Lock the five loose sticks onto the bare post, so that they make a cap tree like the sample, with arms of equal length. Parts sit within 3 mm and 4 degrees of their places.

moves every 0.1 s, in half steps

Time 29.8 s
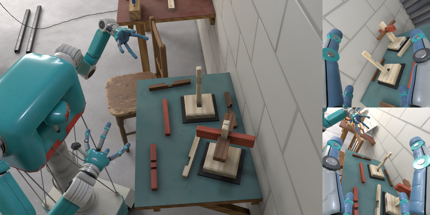C547 R436716420529507596593521470126t500427623i572500623m500572623r428500623e369763361 L448729566567507426426495433126t500573623i573500623m500427623r427500623e371783593

R500498500 L500498500
B502500504
B506500513
R500498500 L500498500 B511500528
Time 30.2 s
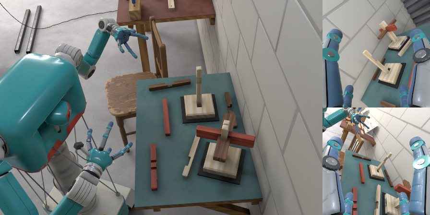C547 R439716421527507596594521472126t500427623i572500623m500572623r428500623e372763361 L448729567569507427428495431126t500573623i573500623m500427623r427500623e371783593

L499498502 B516501542
R502498501 L499498502 B520502553
R504498502 B524503561
L499498502 B528504565
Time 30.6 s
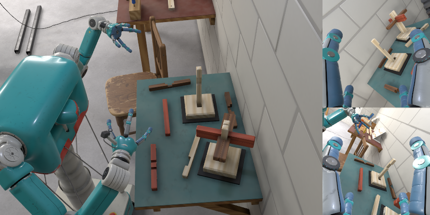C547 R456716435509507599597521489126t500427623i572500623m500572623r428500623e399763363 L439729580580507441441495419126t500573623i573500623m500427623r427500623e361783593

B530506565
L502500501 B531507564
B530508559
B528510550
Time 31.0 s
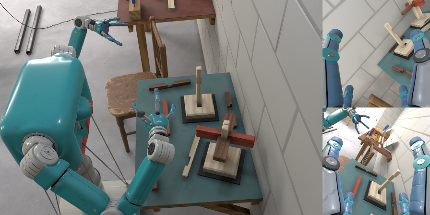C547 R477716457486507599597521513126t500427623i572500623m500572623r428500623e438763374 L426729595592507461462495408126t500573623i573500623m500427623r427500623e346783588

R499498502 B526511544
B522513535
B517514524
R496496498 L498496499 B513516513
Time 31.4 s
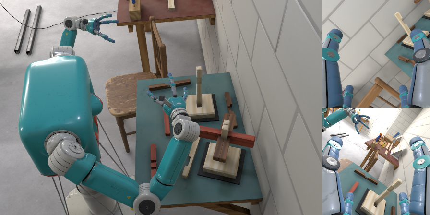C547 R488716474471507595594521527126t500427623i572500623m500572623r428500623e465763387 L417729602597507476476495403126t500573623i573500623m500427623r427500623e338783582

R497498496 L501498498 B508517499
hold
L496496500
hold
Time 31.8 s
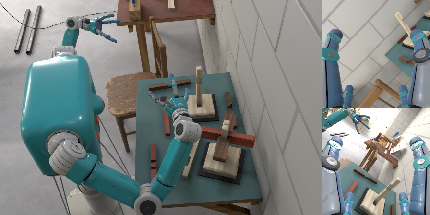C547 R489716472472507596594521526126t500427623i572500623m500572623r428500623e466763387 L420729601596507474475495403126t500573623i573500623m500427623r427500623e340783583

hold
L501498498
hold
hold
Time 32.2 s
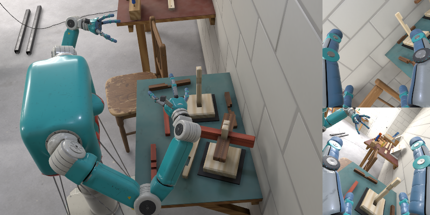C547 R489716472472507596594521526126t500427623i572500623m500572623r428500623e465763387 L420729601596507474475495403126t500573623i573500623m500427623r427500623e340783583

hold
B500500500
Li502500499r498500499
Li509500496r491500496
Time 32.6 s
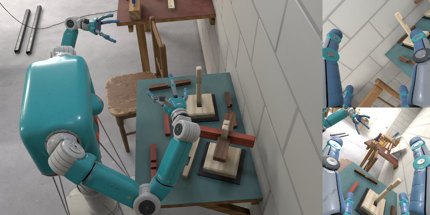C547 R488716472472507596594521526126t500427623i572500623m500572623r428500623e465763387 L419729601596507475475495403126t500573623i573500623m500427623r427500623e340783582

Li514500493r486500493
Li516500491r484500491
Li516500489r484500489
Li512500491r488500491
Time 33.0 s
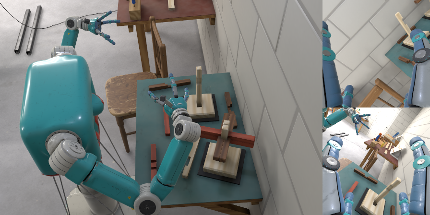C547 R489716472472507596594521526126t500427623i572500623m500572623r428500623e465763387 L420729601596507475475495403126t500573623i591500613m500427623r409500613e340783583

L500498500i506500495r494500495
Li503500497r497500497
hold
Li502500498r498500498e518508500
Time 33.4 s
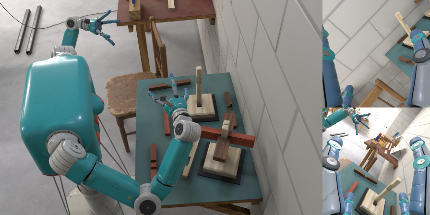C547 R489716472472507596594521526126t500427623i572500623m500572623r428500623e466763387 L420729601596507474475495403126t500573623i594500611m500427623r406500611e340783583

Li502500498r498500498e545520501
L501496498e558524501
Le561520501
R498498499t500502500i498500500m500498500r502500500 Lt500497500i503500497m500503500r497500497e563516502
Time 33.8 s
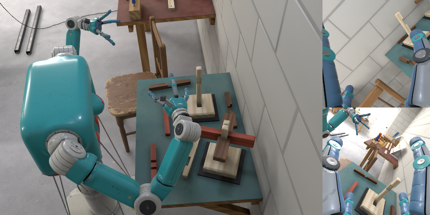C547 R489716472472507596594521526126t500427623i572500623m500572623r428500623e466763387 L420729601596507475475495403126t500573623i593500611m500427623r407500611e351787583

R498506499498500495500t500511500i489500500m500489500r511500500 L509500496497502505500t500489500m500511500
R498514499496500486500t500512500i488500500m500488500r512500500 L523500492493504510500t500488500m500512500e518494517
R498528499492500473500t500511499i489500499m500489499r511500499 L542498481487508520500t500489500m500511500
R498542499487500461500t500507499i490500499m500490499r510500499 L562496469483510532500t500492500m500511500
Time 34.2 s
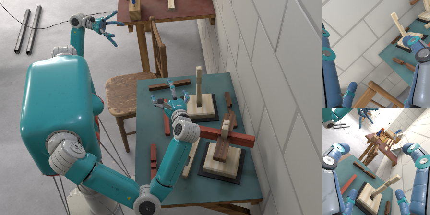C547 R489722472474515595596508525106t500440623i559500623m500559623r441500623e465763386 L427729598594516469472484405106t500560623i593500611m500440623r407500611e357786587

R498554499482498449500t500506500i489500500m500489500r511500500 L580488456477512542500t500494500m500511500
R498560499478496439500t500505500i488500500m500488500r512500500 L589482443473514551500t500495500m500511500
R499560502476492435500t500505500i488500500m500488500r512500500 L589476434472512557500t500495500m500511500
R499556502474490439500t500506500i495500500m500495500r505500500 L582470426473508558500t500494500m500511500e583386587
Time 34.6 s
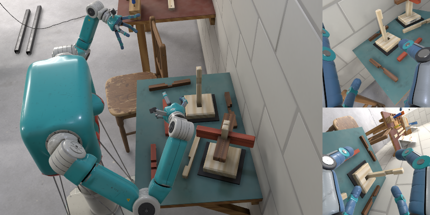C547 R489736472483542589590469531086t500447623i546500623m500546623r454500623e465762382 L446726585578544455476455414086t500553624i593500611m500453623r407500611e366768608

R500550504473486440500t500508500i495500500m500495500r505500500 L575464418475506559500t500493500m500511500e596376571
R500548504470480441500t500509500i496500500m500496500r504500500 L568460414479502561500t500492500m500505500e592360558
R501542503471480448500t500499500i497500500m500497500r503500500 L555466418482500559500t500492500m500505500e586364534
R502536501473480456500t500509500i481500497m500481497r519500497 L546470422486498552500t500492500m500504500e584386513
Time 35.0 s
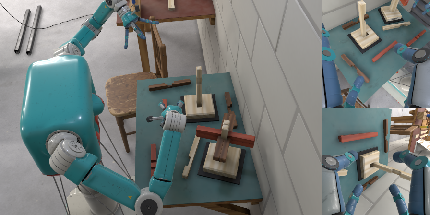C547 R490747473495565576565445552076t500453623i543500623m500543623r457500623e467757381 L460720566551567446500437422070t500544624i593500611m500461624r407500611e386739620

R502532501474480459500t500504500i499500500m500499500r501500500 L540474424490496549500t500500499m500502500e590412496
R504532500473478461500t500515498i483500496m500483496r517500496 L539480423492496550500t500491498i502500498m500516496r498500498e602426479
R506532501472476463500t500501500i507500501m500507501r493500501 L538484420494496549500t500496500i503500497m500501500r497500497e606444466
R508538502470472463500 L537492413496494550500t500488498i502500498m500514496r498500498
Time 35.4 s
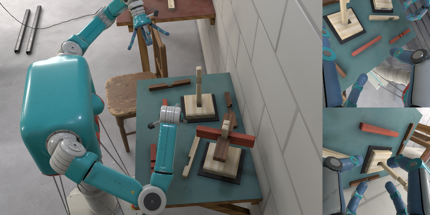C547 R491756473504580561537443573058t500462623i533500622m500533622r467500622e470752382 L468717549525579444527439426055t500537623i592500612m500469622r408500612e408722616

R512546499464468461500t500495501 L536502406499492554500t500499501i502500498m500494501r498500498
R515550497460464461500 L531510412500494547500
R519554494456460463500 L522518428501494537500t500504501i502500498r496500496
R522558493454458467500 L512520452502496522500i502500498
